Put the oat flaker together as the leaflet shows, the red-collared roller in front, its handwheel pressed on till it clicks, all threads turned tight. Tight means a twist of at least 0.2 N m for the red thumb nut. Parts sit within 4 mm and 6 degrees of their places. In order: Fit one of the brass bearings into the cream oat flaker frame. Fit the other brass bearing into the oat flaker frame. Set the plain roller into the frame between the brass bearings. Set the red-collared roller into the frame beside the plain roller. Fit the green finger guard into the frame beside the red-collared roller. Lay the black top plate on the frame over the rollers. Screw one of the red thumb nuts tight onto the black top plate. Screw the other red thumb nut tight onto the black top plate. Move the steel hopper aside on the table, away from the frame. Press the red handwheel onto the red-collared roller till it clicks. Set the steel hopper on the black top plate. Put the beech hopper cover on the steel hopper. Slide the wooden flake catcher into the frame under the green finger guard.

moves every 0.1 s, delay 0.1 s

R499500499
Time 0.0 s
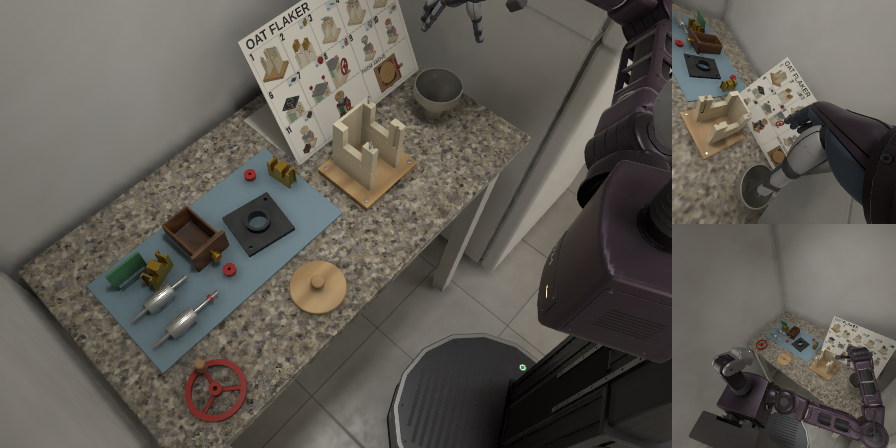C561 R553669440500600500406500535081t513490603i518589604m503590605r489590602l476588586e635655427

hold
Ri501500500r500491501l500498501
Rm501500500r500464495l502480506
Ri502500500m502500500r502447473l505455497
Rr502457456l506449473
Rl503469461
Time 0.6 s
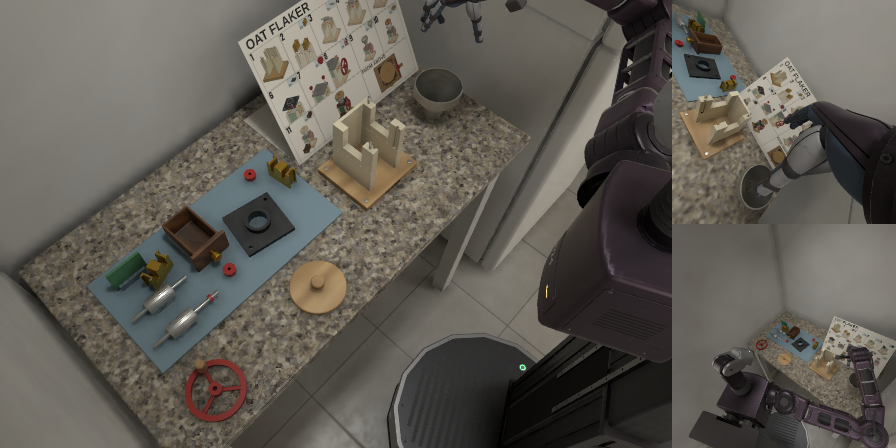C561 R553669440500600500406500535081t513490603i519589604m505590605r490542587l479553589e635655427

Rr501497482l502490471
Rl500500487
Rr500501496l501500495
R500496499
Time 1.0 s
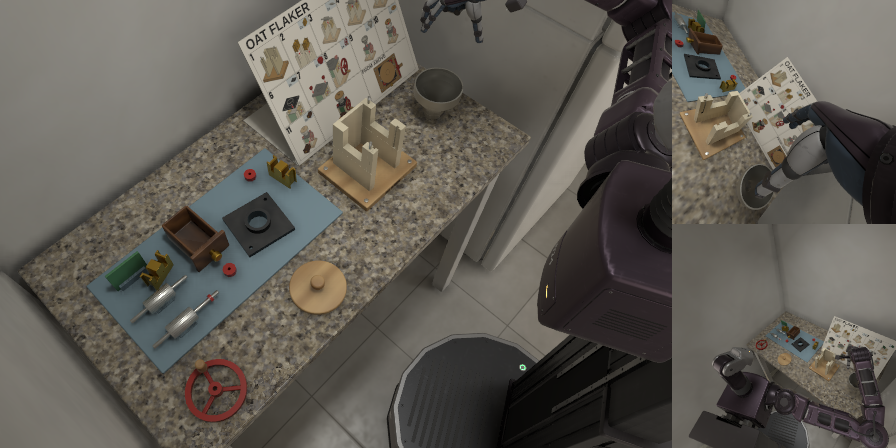C561 R553669440500600500406500535081t513489603i520589604m505590605r492533559l482532552e635655427

R500489499r500500498e500491500
R499481499r500500499e500483500
R499477498e500478500
R500476498e500479500
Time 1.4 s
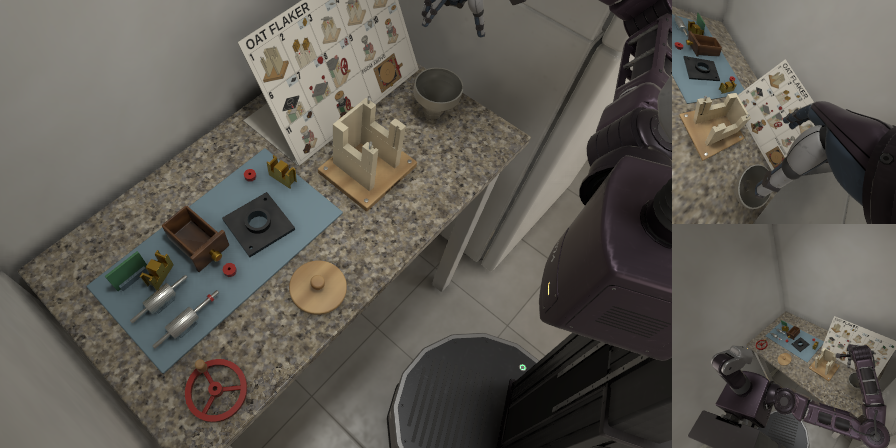C561 R553664440500600500406500535081t513489603i520589604m505590605r492534556l482533550e634649427

R500479499e500481500
R500488499e502484499
R499496499e503490499
R499499499
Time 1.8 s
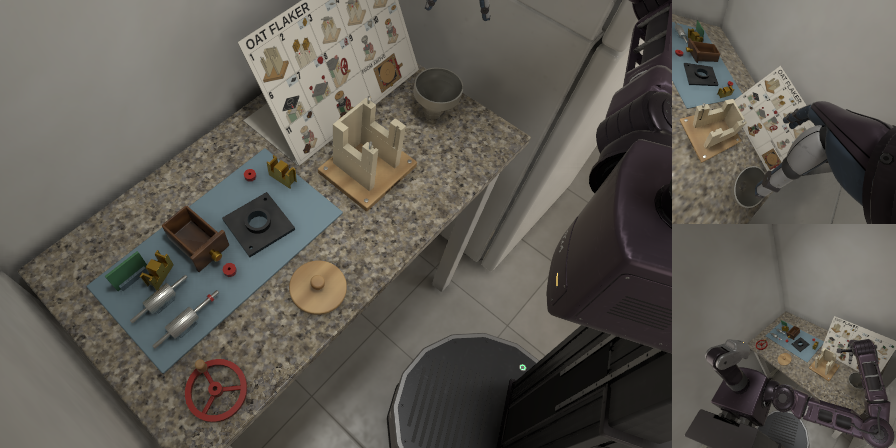C561 R553657440500600500406500535081t513489603i520589604m505590605r492534556l482533550e635642427

hold
hold
hold
R515507507502495499500t500510501i500492501m500489500
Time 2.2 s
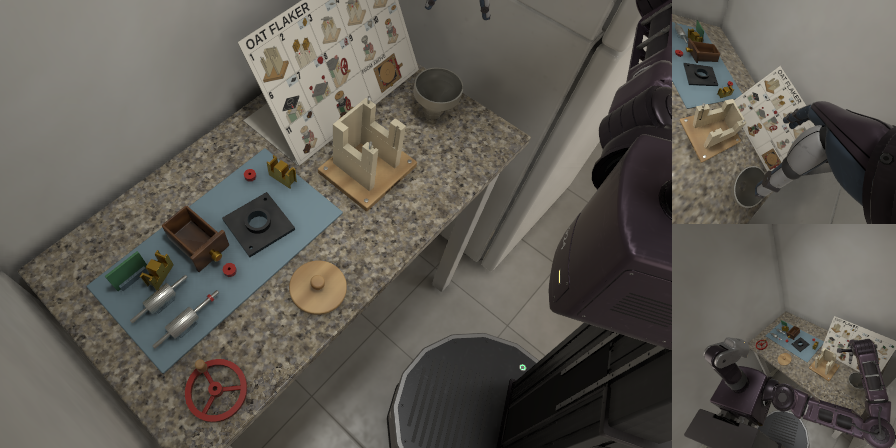C561 R553657440500600500406500535081t513489603i520589604m505590605r492534556l482533550e635642427

R531516513503490498500t500512501i500487501m500488500e526518486
R538527507503487498500t500514501i500487501m500488500e530526481
R534535495503487498500t500512500i500489500m500488500e530528478
R526540484503487497500t500505500i500499500m500495500
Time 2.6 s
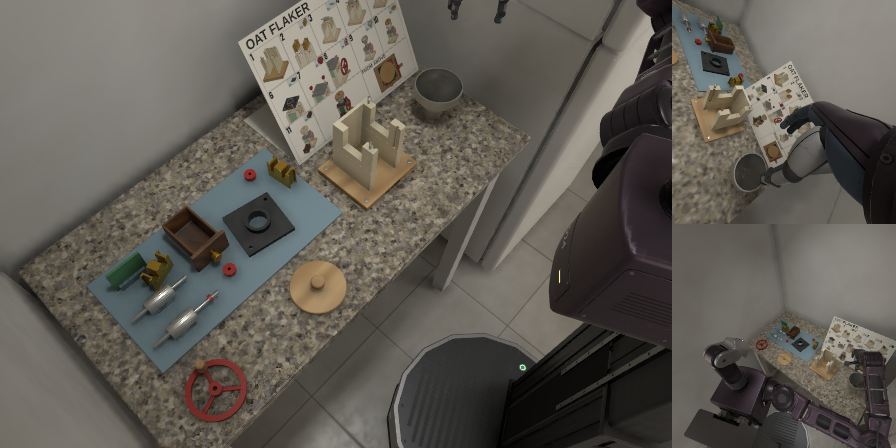C561 R567667442502600504402501520057t513505605i520574606m505575605r492534556l482533550e646651420

R520538480503488497500t500514499i500494500m500493499r500500499l500500499
R512524485502492498500t500504500i500496500m500495500l500501500
R504509494t500503500i500497500l500501500
Rt500502500i500499500m500499500l500500501
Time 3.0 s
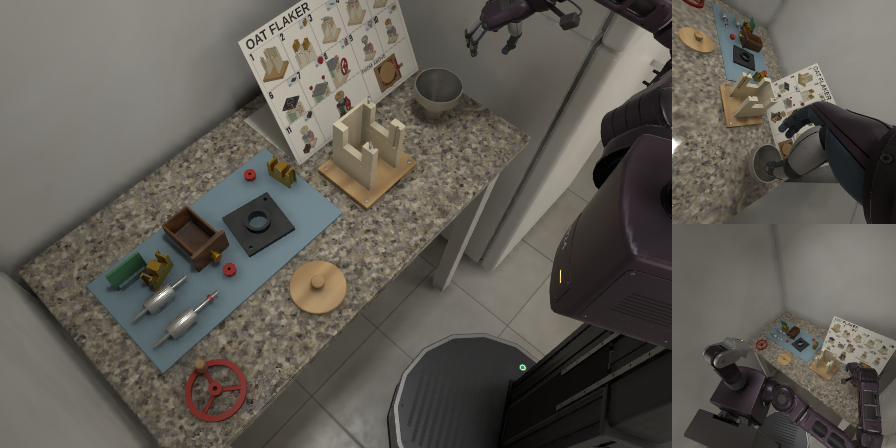C561 R573677437504600508400503508043t513513604i520569606m505567605r492534555l482533550e652656413

R498500500t501521496i499490499m500491498r500500499l500500499
Rt500499500i500498500m500499500r500500501l500499500
Rr500500501
R499499498m500504501
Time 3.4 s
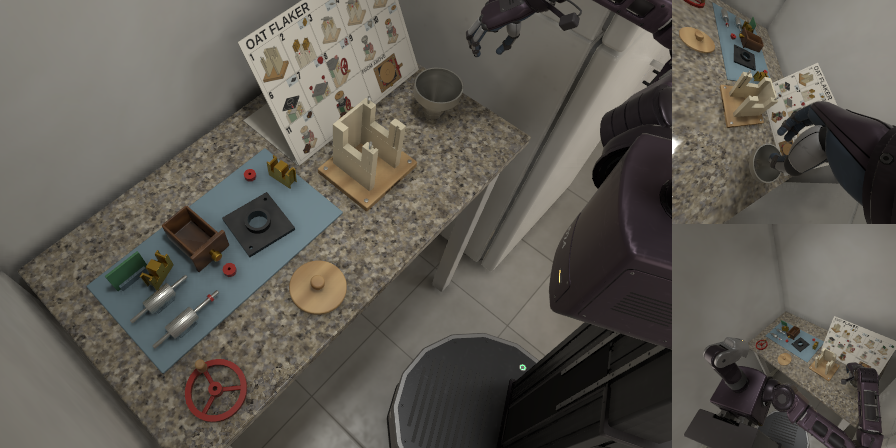C561 R572678437504600507400503508036t513517604i520566606m505565605r492534556l482533550e652656414

hold
hold
hold
B503501504
B512506515
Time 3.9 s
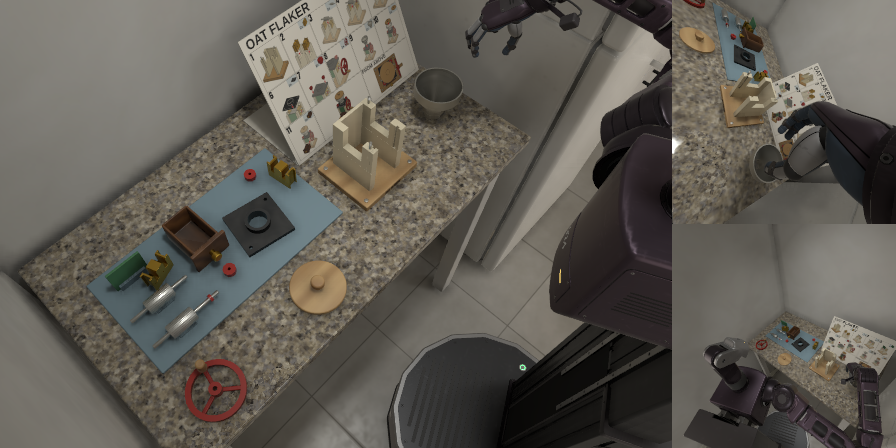C561 R572677437504600507400503508042t513512605i520567606m505566605r492534556l482532550e652656414

R497500499 B525513530
B539520546
B548525558
B554528565
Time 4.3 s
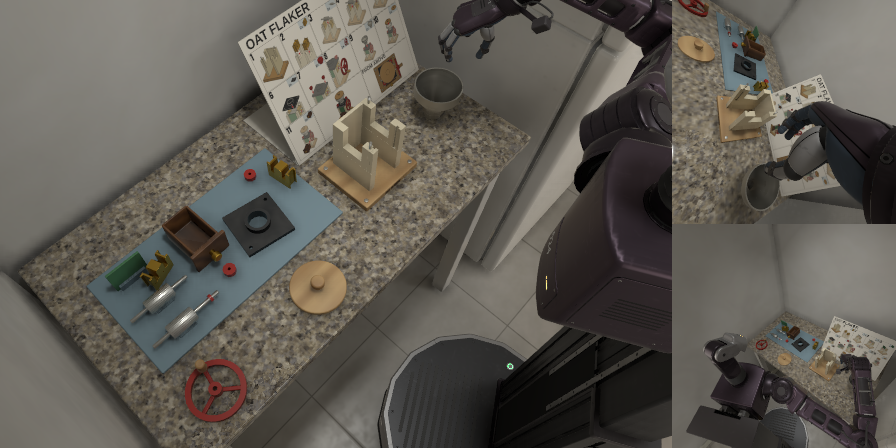C561 R548677432503600508400503499042t513512605i520567606m505566605r492534556l482532550e623656417

B555530567
B553528564
B547525558
B538520547
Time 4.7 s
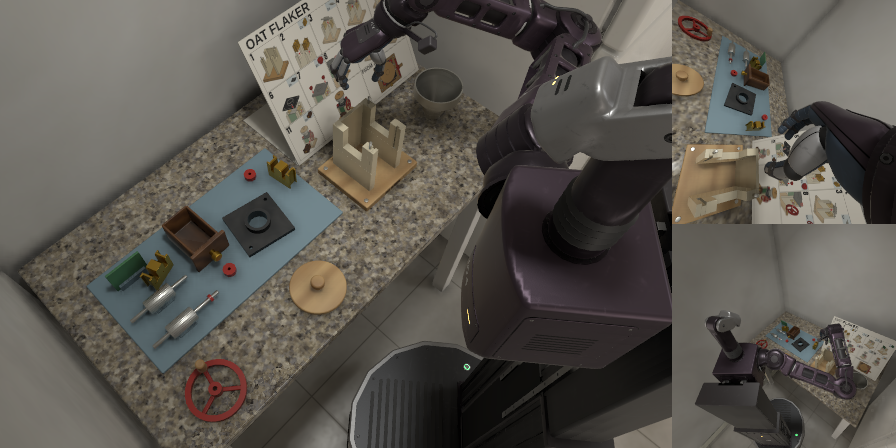C561 R501678415502600508402503480042t513512605i520567606m505566605r492534556l482532550e580656414

B526514532
B512506515
hold
hold
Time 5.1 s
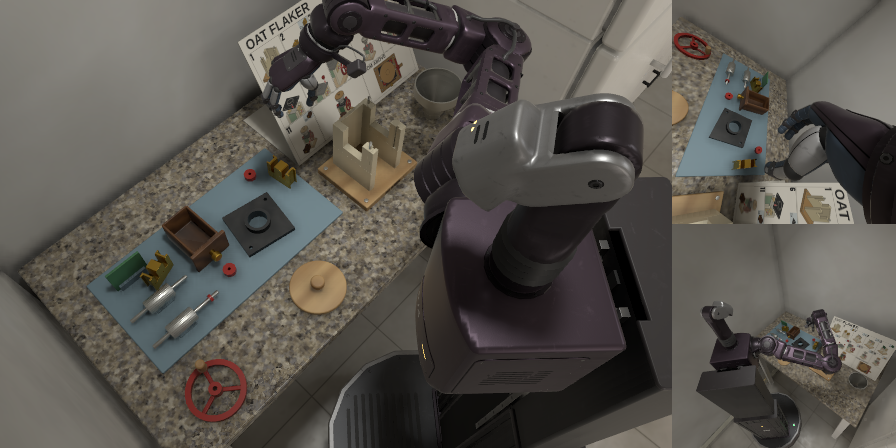C561 R482678404501600509404504472042t513512605i520567606m505566605r492534556l482532550e566657412

hold
hold
hold
hold
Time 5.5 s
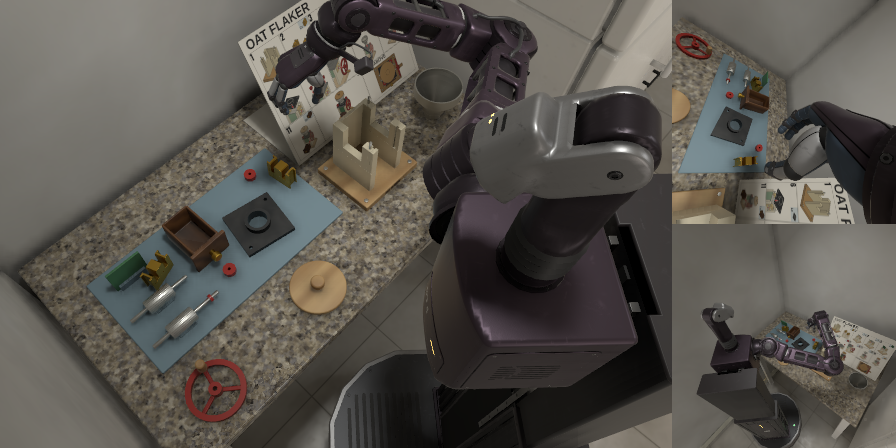C561 R484677405501600508404503472042t513512605i520567606m505566605r492534556l482532550e567656412

hold
hold
R494518503502493500500e497505500
R488536507504486499500e492510500
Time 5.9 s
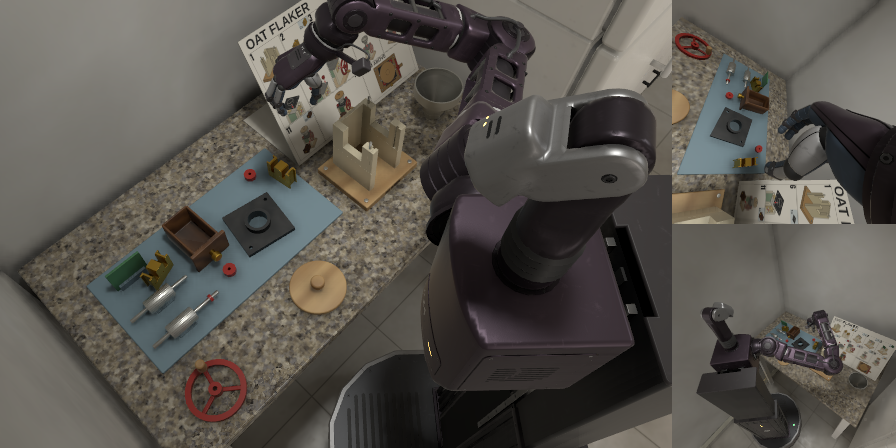C561 R483678405501600508404503472042t513512605i520567606m505566605r492534556l482532550e566657412

R485545510506483499500e489513500
R485544510506483499500e487511501
R486544509505483499500e487508502
R487544508505483499500e484508502
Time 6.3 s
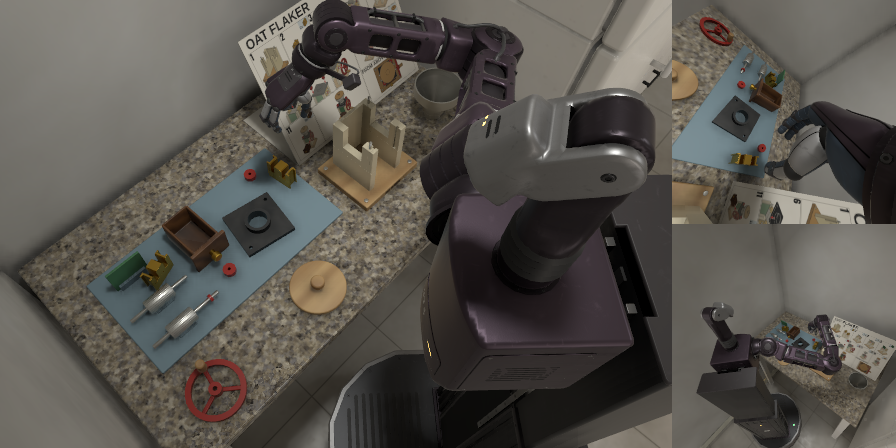C561 R478696410500599516414508450042t513512605i520567606m505566605r492534556l482532550e561661413

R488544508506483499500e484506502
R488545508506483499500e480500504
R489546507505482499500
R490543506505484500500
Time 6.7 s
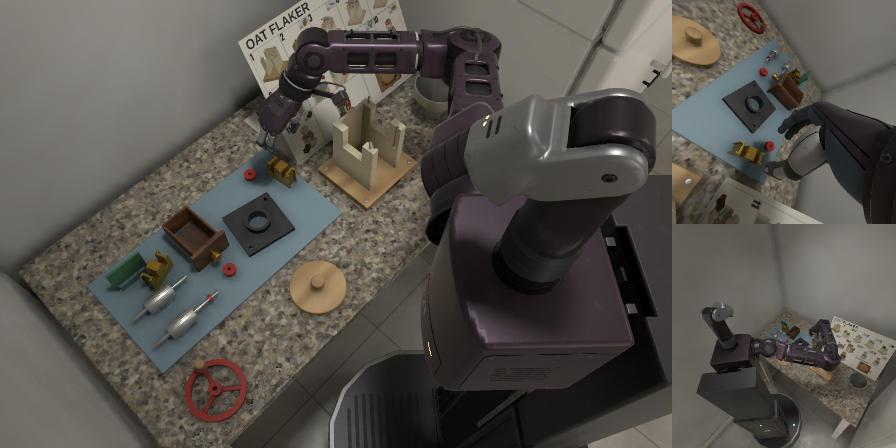C561 R473715414497597522428514431042t513512605i520567606m505566605r492534556l482532550e552661414

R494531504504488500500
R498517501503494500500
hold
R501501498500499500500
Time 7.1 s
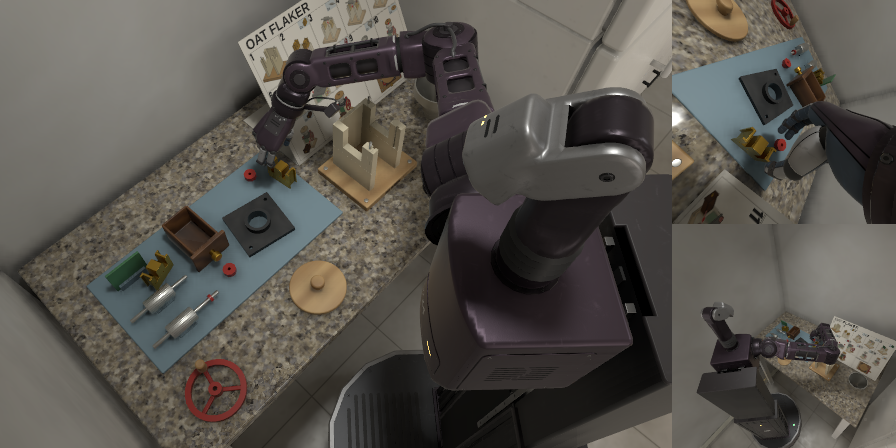C561 R470726416494596527439518423042t513512605i520567606m505566605r492534556l482532550e548661415

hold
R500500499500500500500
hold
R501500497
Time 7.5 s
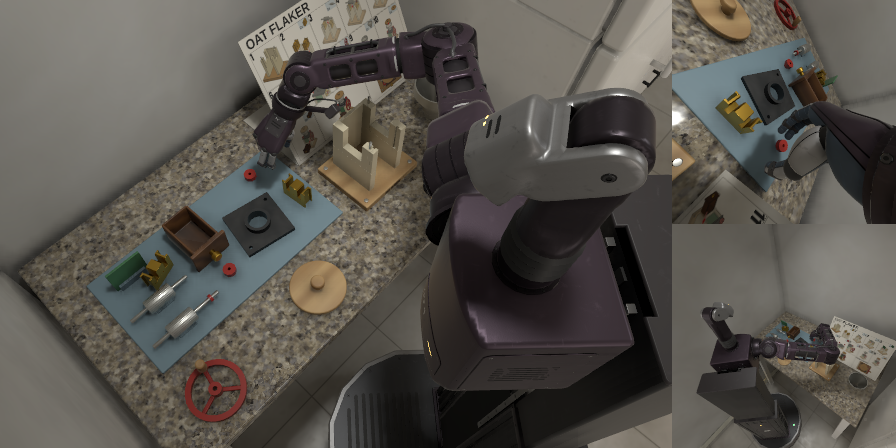C561 R470726416494596526440517422042t513512605i520567606m505566605r492534556l482532550e548661415

R507499488500501500500
R514499479500502500500
R518499474500502500500
R518499473500502500500
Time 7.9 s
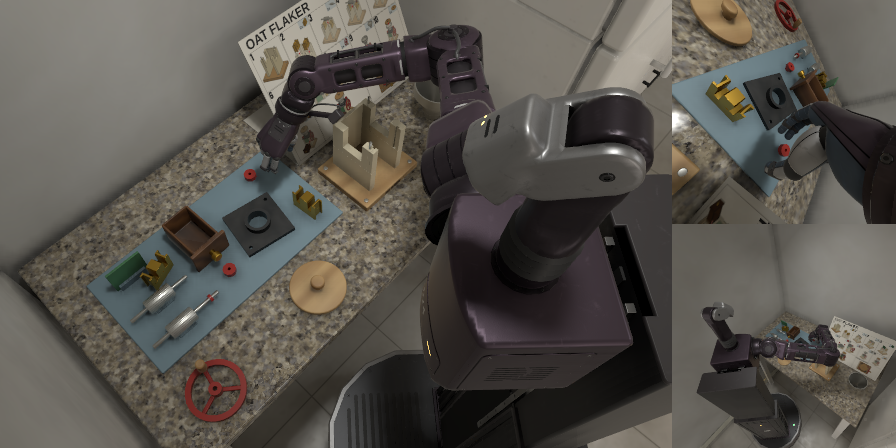C561 R474726411494596526438517423042t513512605i520567606m505566605r492534556l482532550e553663414

R514500479500502500500
R508500487
R503500494
hold
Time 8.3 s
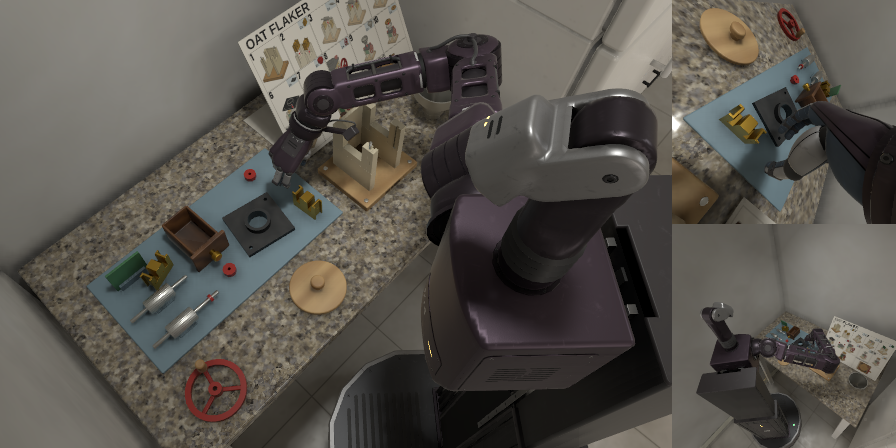C561 R479726404495596527437517425042t513512605i520567606m505566605r492534556l482532550e558665412

hold
hold
R497493482499494500500e494495503
R494486466497487501500e489492505
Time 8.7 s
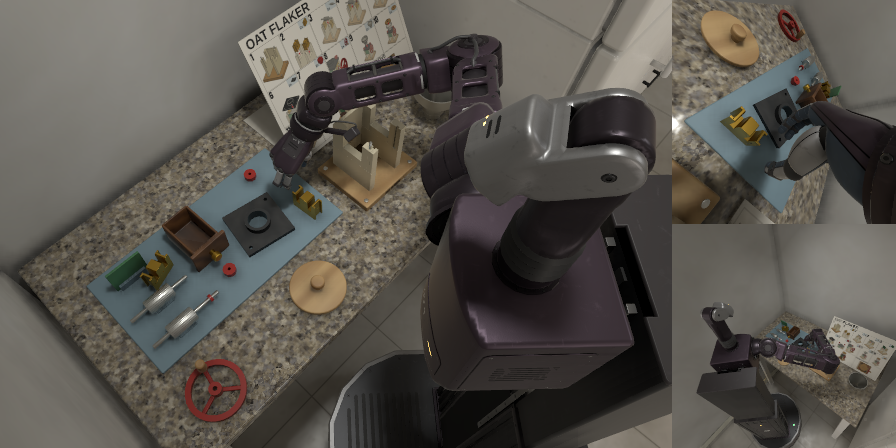C561 R479726401494596526439517423042t513512605i520567606m505566605r492534556l482532550e558664413

R492483457496484501500e484490506
R492484456496484501500e482488507
R492487457496484501500
R492490458496484501500
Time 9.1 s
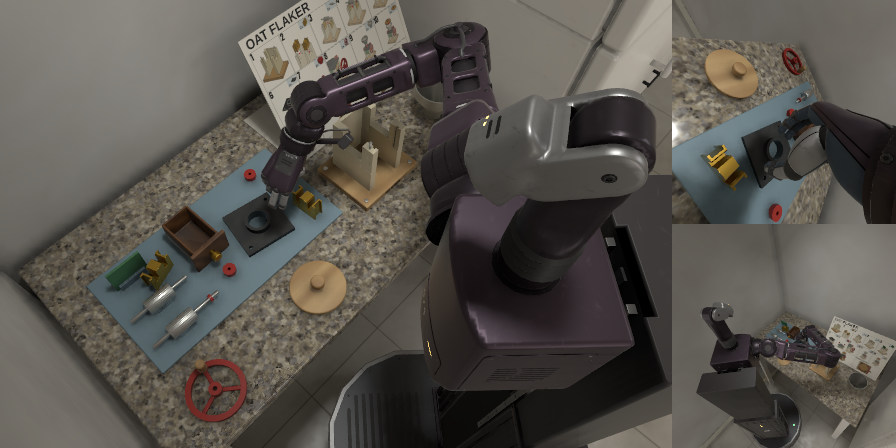C561 R475719384487597519458512410042t513512605i520567606m505566605r492534556l482532550e550659416

R493496463497485501500
R494502470497487501500e462463506
R495506476497490501500e454449503
R497505485e466463499
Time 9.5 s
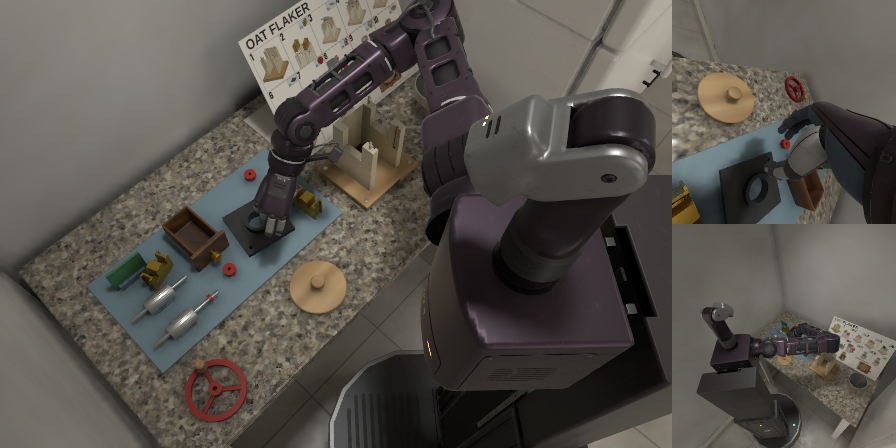C561 R473719371483598512475507403042t513512605i520567606m505566605r492534556l482532550e533644418

R499503493499498500500e486487500
R500500498e500500501
Re501501501
hold
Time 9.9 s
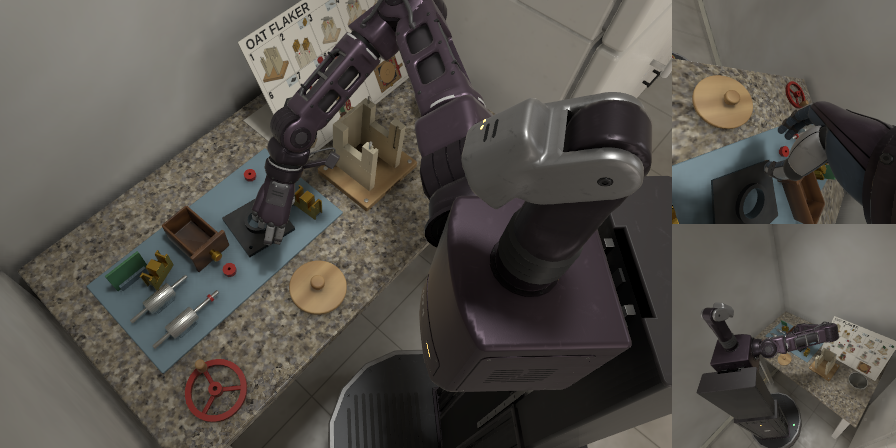C561 R472720369483598511477507403042t513512605i520567606m505566605r492534556l482532550e529640418

hold
B500500499
B501502493
B502504483
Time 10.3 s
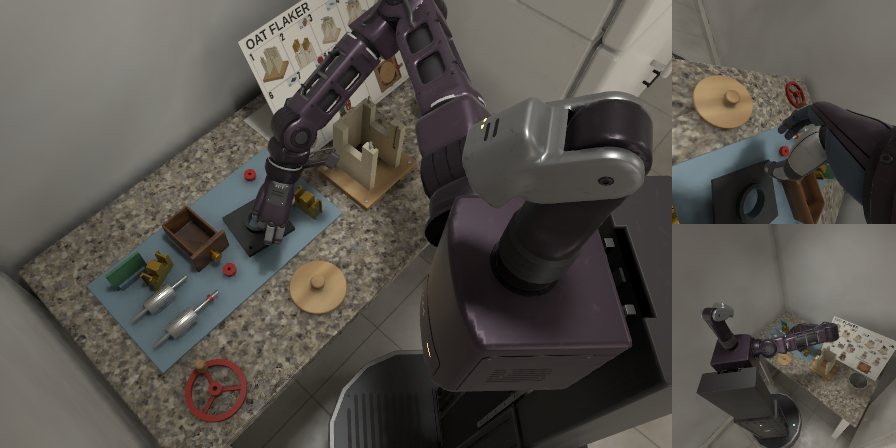C561 R472720370483598511476507403042t513512605i520567606m505566605r492534556l482532550e530640418

B503507471
B504510459
B505513448
B507516439
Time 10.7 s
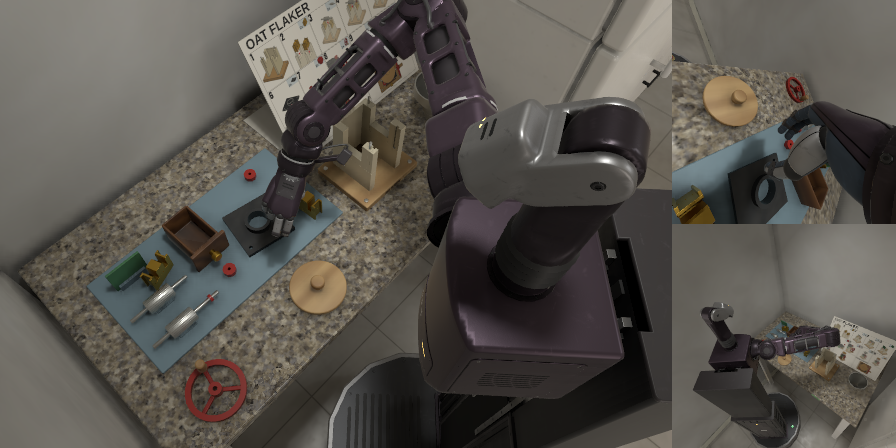C561 R479720375484598513466507406042t513512605i520567606m505566605r492534556l482532550e541640416

B508518431
B509519425
B509519421
B509520418
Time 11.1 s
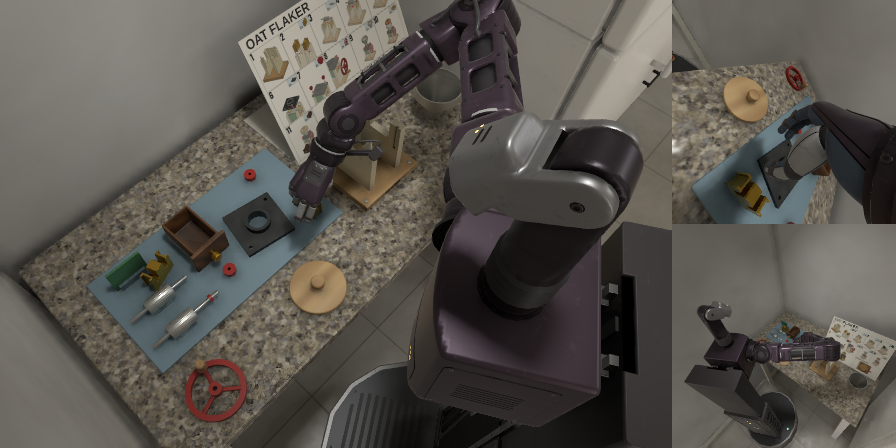C561 R492720382487598516447507415042t513512605i520567606m505566605r492534556l482532550e562640410

B509520418
B510520419
B510519421
B508518427
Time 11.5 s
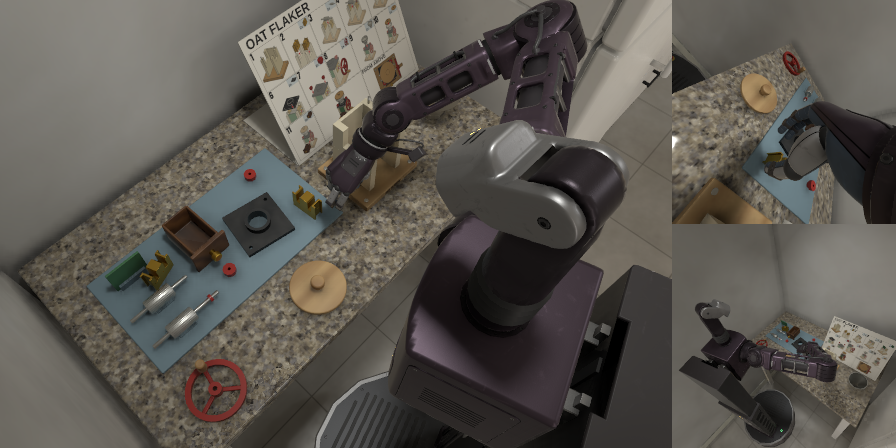C561 R509720387491598518429506430042t513512605i520567606m505566605r492534556l482532550e583640398

B507517433
B506515442
B505512452
B504509462
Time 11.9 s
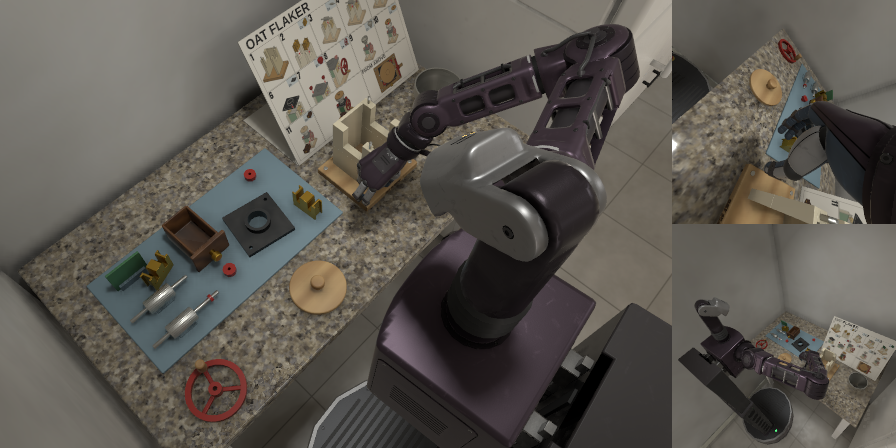C561 R521720388494598519418506443042t513512605i520567606m505566605r492534556l482532550e597640385

B503506474
B502504486
hold
hold
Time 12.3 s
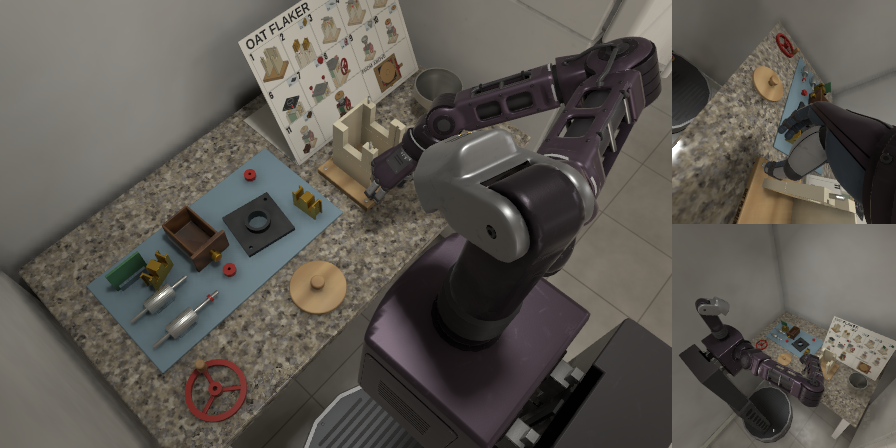C561 R525720388495598520415506447042t513512605i520567606m505566605r492534556l482532550e600640382

hold
hold
hold
B500500504
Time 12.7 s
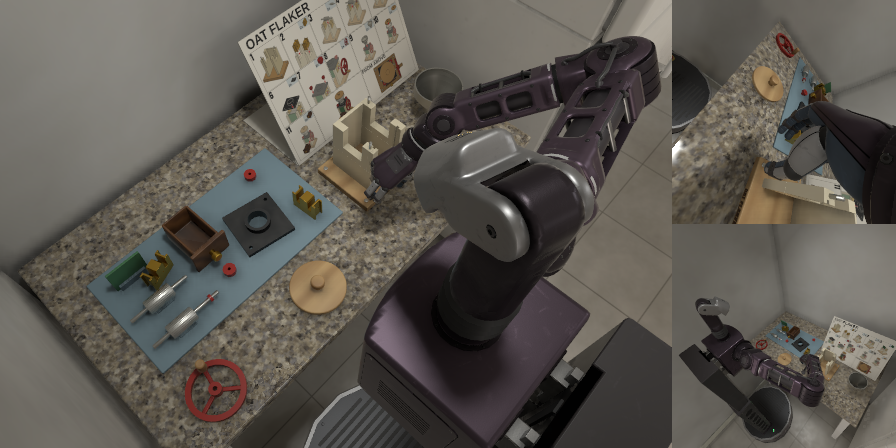C561 R525720388495598520415507447042t513512605i520567606m505566605r492534556l482532550e600640382

B500500511
B499499519
B499498527
B499498535
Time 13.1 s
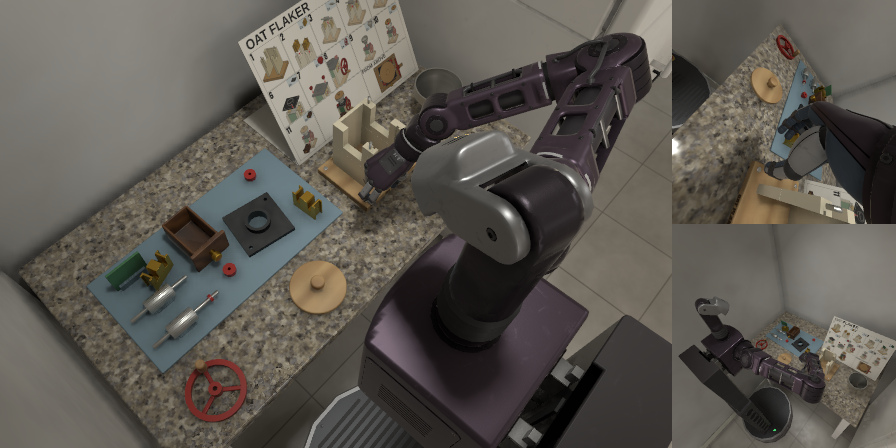C561 R520720387494598519418507443042t513512605i520567606m505566605r492534556l482532550e595640385

B499498543
B498498551
B498497557
B498497563
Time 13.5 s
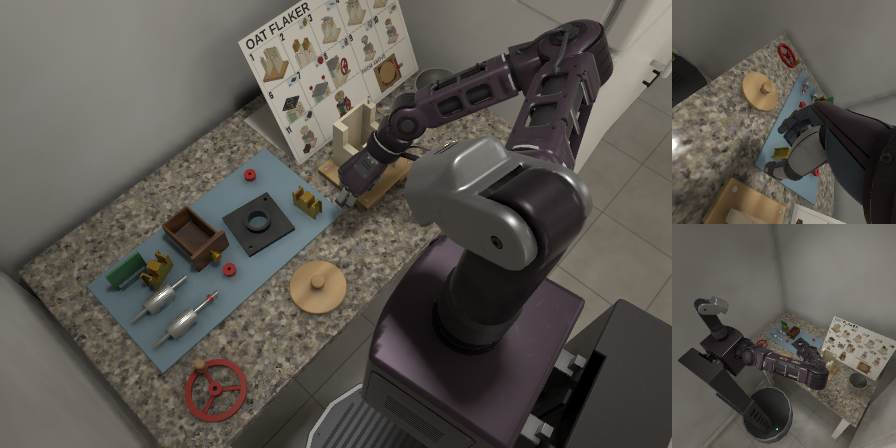C561 R506720384492598518427507432042t513512605i520567606m505566605r492534556l482532550e581640392

B498497568
B498497573
B498496578
B498496581
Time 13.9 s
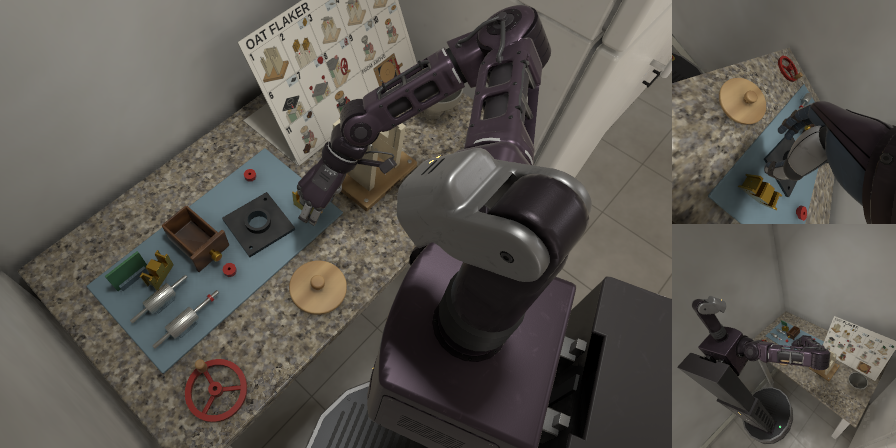C561 R487720376488598516442507419042t513512605i520567606m505566605r492534556l482532550e558640399

B498496584
B497496587
B497496587
B497495588
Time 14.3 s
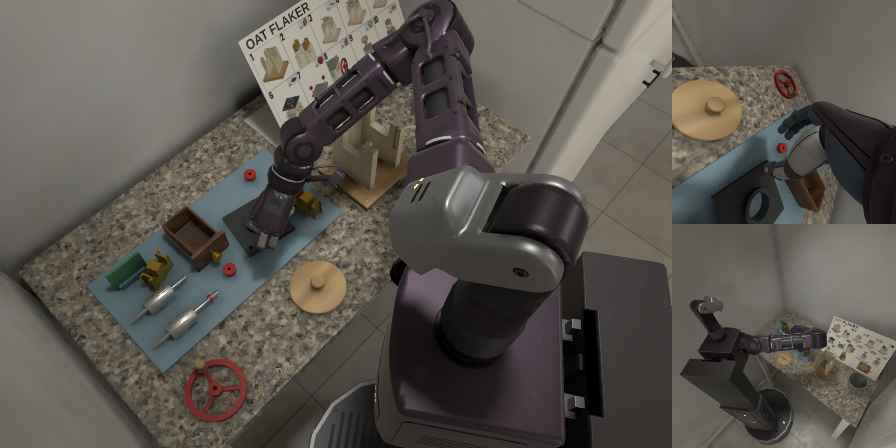C561 R467720361485598513464507407042t513512605i520567606m505566605r492534556l482532550e530640401

B498495588
B498496586
B498496585
B497496581
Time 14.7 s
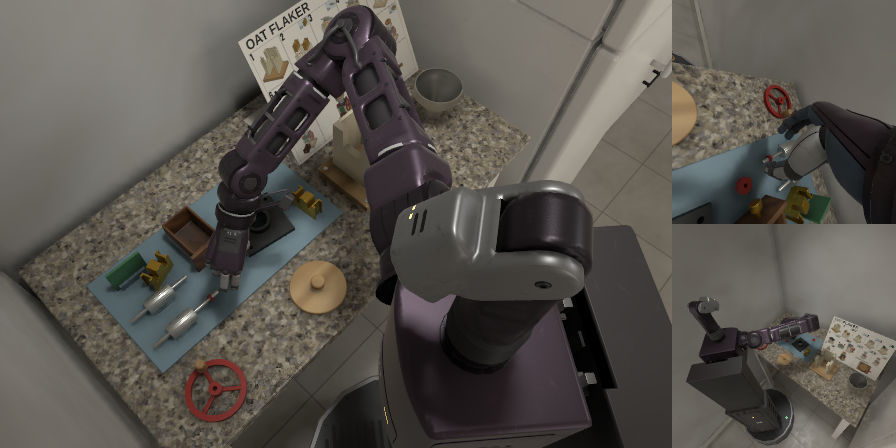C561 R450720342482598509488507401042t513512605i520567606m505566605r492534556l482532550e502640396

B497496578
B498497574
B498497569
B498497563
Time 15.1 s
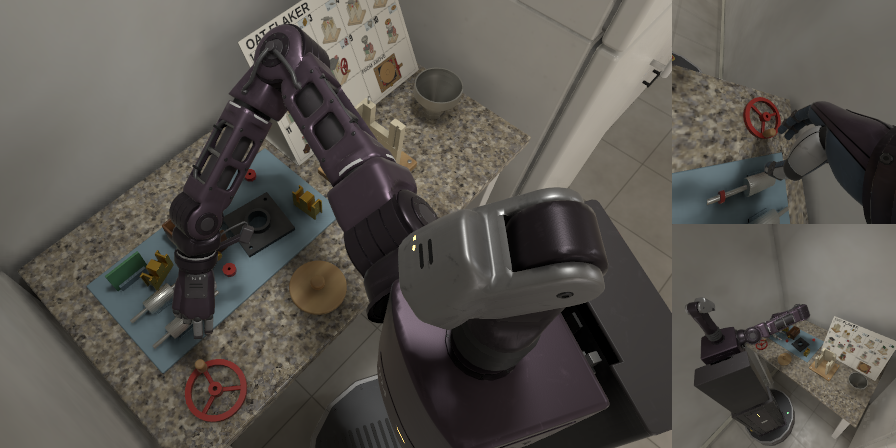C561 R441720322480598505509507401042t513512605i520567606m505566605r492534556l482532550e479640386

B498497558
B499497551
B499498544
B499498537
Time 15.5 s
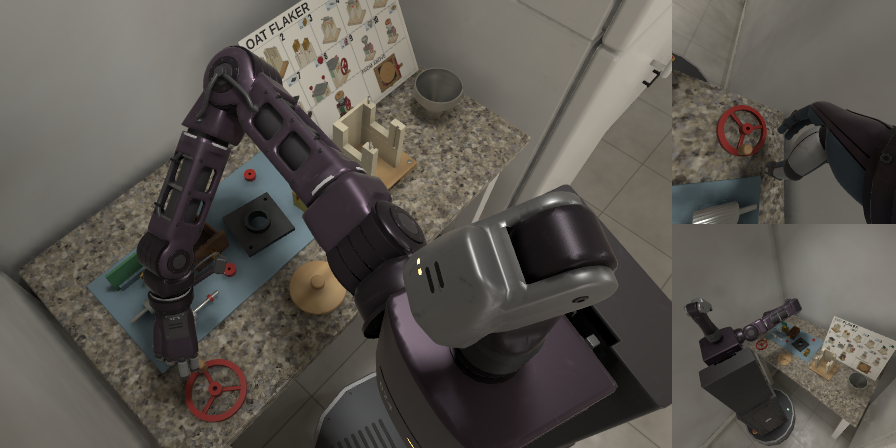C561 R436720307480598502524507403042t513512605i520567606m505566605r492534556l482532550e465640377

B499499528
B499499520
B499500512
hold
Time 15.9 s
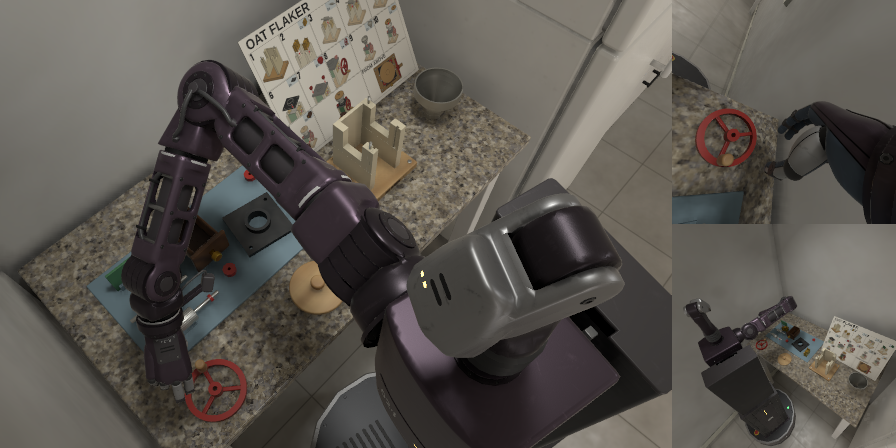C561 R435720301480598500531507405042t513512605i520567606m505566605r492534556l482532550e459640372

hold
hold
hold
R495499510500504500500t500494500i500505500m500506500e527537518
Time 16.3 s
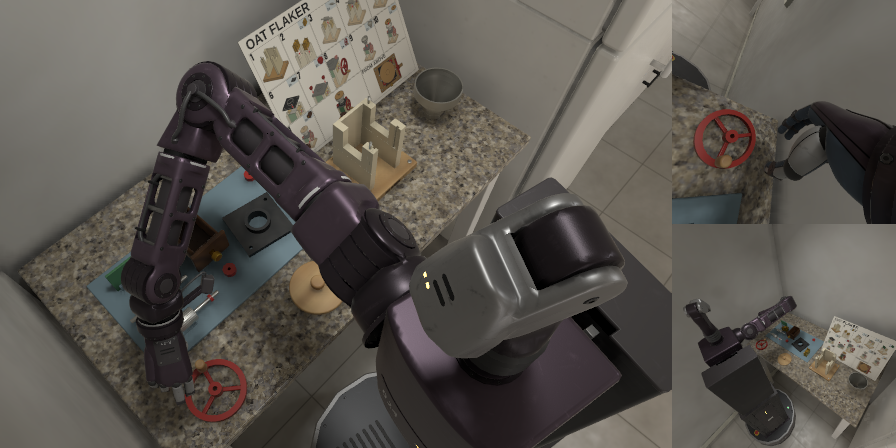C561 R435720301480598500531507405042t513512605i520567606m505566605r492534556l482532550e459640372

R491499521499508501500e546558526
R489500528499511501500t500497500i500502500m500503500e547553521
R486500535500513502500t500493500i500507500m500507500e540535513
R482500539499515502500t500496500i500504500m500504500e537523511
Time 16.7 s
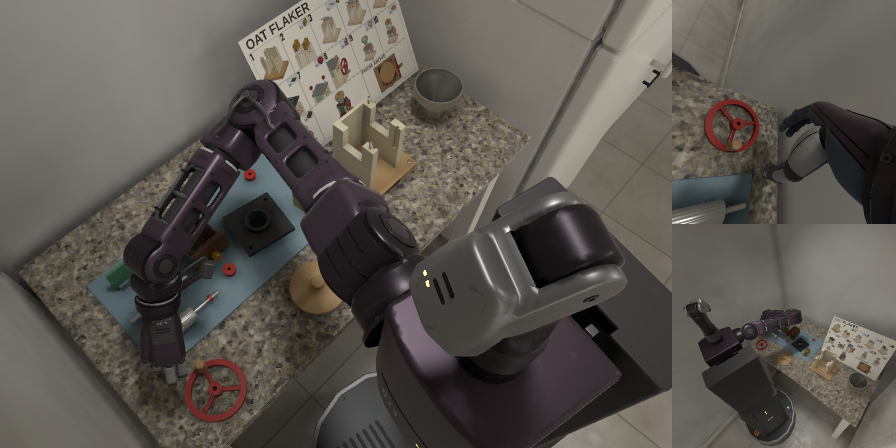C561 R431720312479598502517505402054t512506605i520572606m505573605r492534556l482532550e477660380

R481501544499516502500t500489500i500511500m500511500e533518508
R480501545499516502500t500496500i500504500m500504500
R480501544499516502500t500491499i500509499m500509500
R480502544499517501500
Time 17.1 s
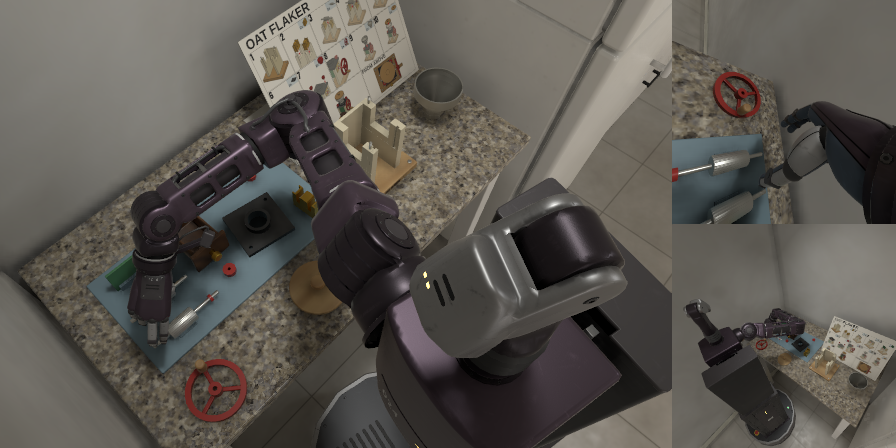C561 R423720331477597504494503400071t512498605i520581606m505581606r492534556l482532550e489666382

R479504544500517501500
R479505543500517502500e507504500
R480508542499516503500e504504499
R481511540499516502500
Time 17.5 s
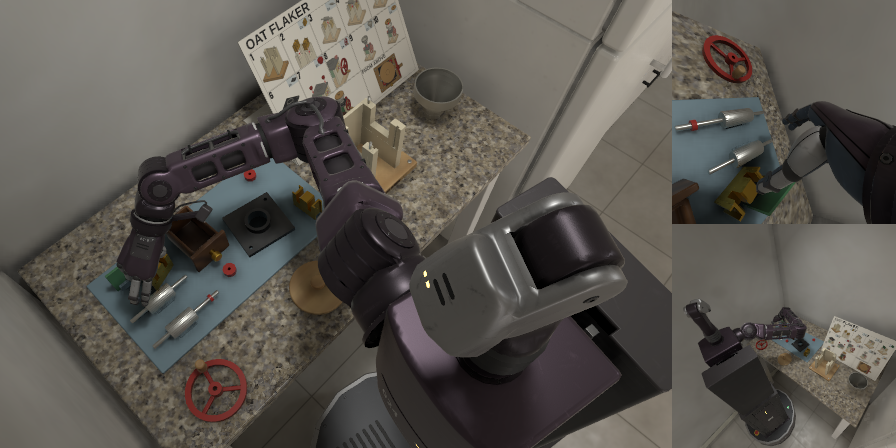C561 R415722349477597508471501404081t512493604i520586605m505586605r492534556l482532550e493669382

R486512528500512502500
R493510514501507501500
R498506503
R500502500500501500500
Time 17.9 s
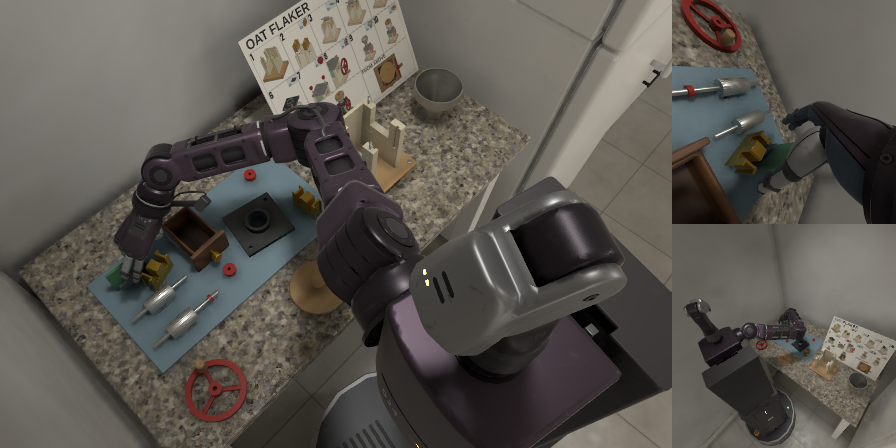C561 R411727358477597511459500409081t512493604i520586605m505586605r492534556l482532550e493671381

hold
hold
R500510498
R500522498
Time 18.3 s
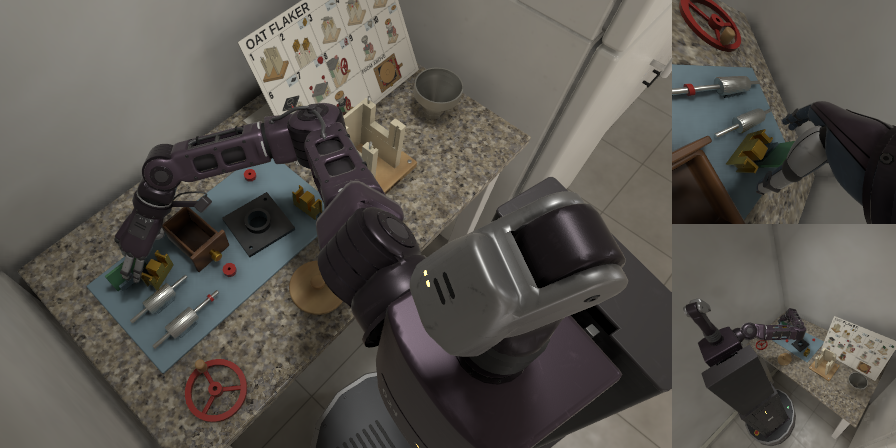C561 R411728358477597510459500409081t512493604i520586605m505586605r492534556l482532550e493671381

R500527499
R499524499
R500517499
R501510498
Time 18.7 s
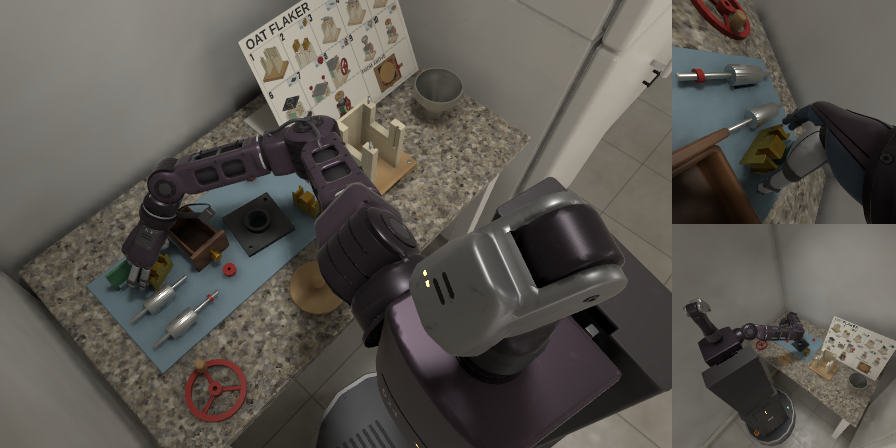C561 R411738358477597510459500409081t512493604i520586605m505586605r492534556l482532550e491676378

R501504499
R500501499
hold
Rt500507501i500494500m500496500
hold
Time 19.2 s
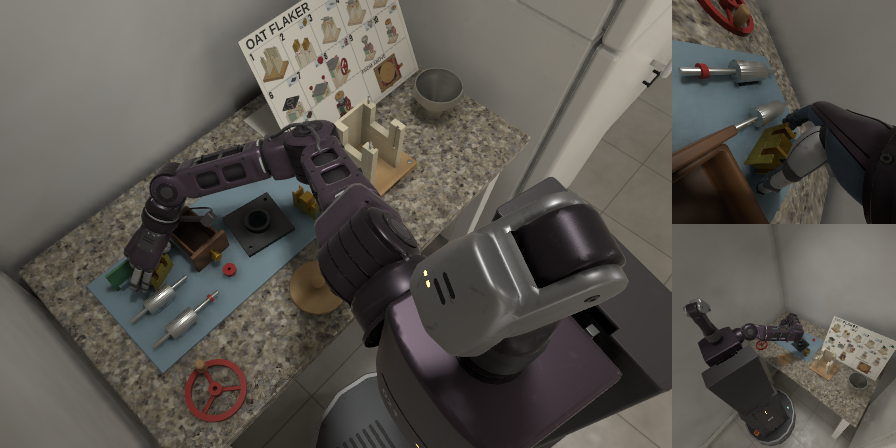C561 R411739358477597510459500409081t512493604i520586605m505586605r492534556l482532550e491677378

Rt500507500i500495500m500496500
Rt500504500i500495500m500495500
Rt500504500i500494500m500495500
Rt500505500i500495500m500495500
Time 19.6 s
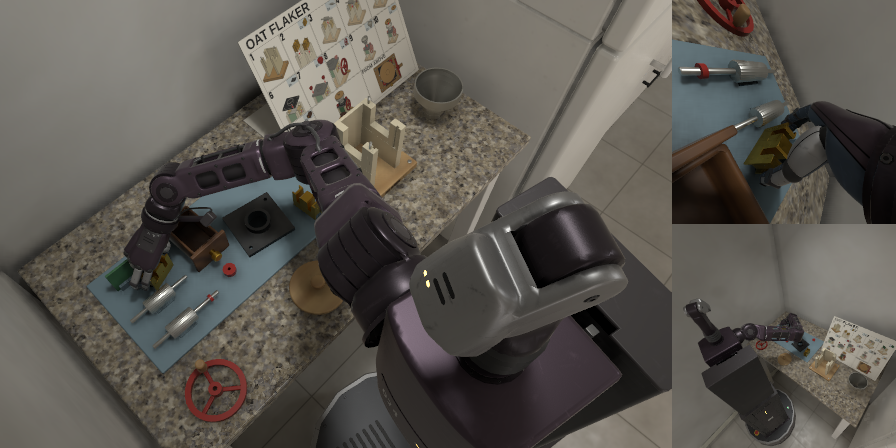C561 R411739358477597510459500409065t513501604i520578605m505580605r492534556l482532550e491677378

Rt500505500i500495500m500495500
Rt500505500i500495500m500495500
Rt500505500i500495500m500495500
Ri500495500m500500499
